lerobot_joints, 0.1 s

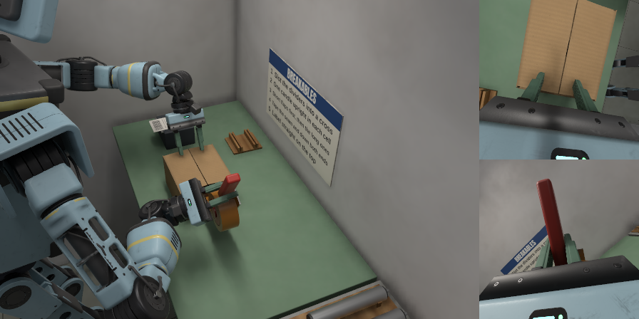R joints 17 54 -47 124 -74 -89 -48, 414 -378 1028, 79 -50 35, -27 -81 -53, 22. L joints 83 4 -74 63 -96 78 -55, 508 -77 933, -14 -40 -91, -94 33 0, 56. Torso joints 490. Base. Camera -129 -1009 1794, 52 58 -63, 75 -67 1
{"right_j1.pos": 17.2, "right_j2.pos": 53.9, "right_j3.pos": -46.9, "right_j4.pos": 123.6, "right_j5.pos": -74.2, "right_j6.pos": -89.4, "right_j7.pos": -47.5, "right_grip.pos": 20, "left_j1.pos": 82.7, "left_j2.pos": 3.8, "left_j3.pos": -73.5, "left_j4.pos": 63.5, "left_j5.pos": -95.6, "left_j6.pos": 78.1, "left_j7.pos": -55.0, "left_grip.pos": 51, "t1.pos": 490.3, "forward.pos": 0.0, "left.pos": 0.0, "turn_left.pos": 0.0}

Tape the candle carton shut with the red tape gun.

{"right_j1.pos": 18.0, "right_j2.pos": 54.3, "right_j3.pos": -45.1, "right_j4.pos": 127.4, "right_j5.pos": -71.8, "right_j6.pos": -89.5, "right_j7.pos": -49.6, "right_grip.pos": 0, "left_j1.pos": 82.5, "left_j2.pos": 3.7, "left_j3.pos": -73.6, "left_j4.pos": 63.2, "left_j5.pos": -95.6, "left_j6.pos": 78.0, "left_j7.pos": -55.3, "left_grip.pos": 51, "t1.pos": 490.3, "forward.pos": 0.0, "left.pos": 0.1, "turn_left.pos": 0.0}
